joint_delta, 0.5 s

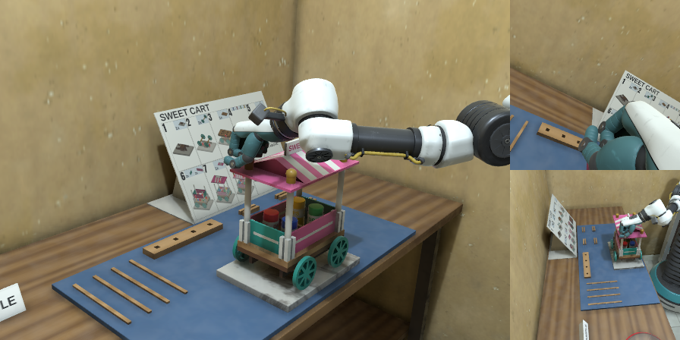R joints 50 0 45 -44 -64 70, 692 -341 250, 24 -16 -96, 48 -84 26, 0, tips 35 65 102, 21 42 64, 5 40 65, -10 37 60, -22 37 54. Torso joints 448. Base. Camera 828 643 617, -16 -93 -34, -99 16 3

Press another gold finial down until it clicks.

R436497701601466317500t500500500i500499501m500501499r500500500l500501500
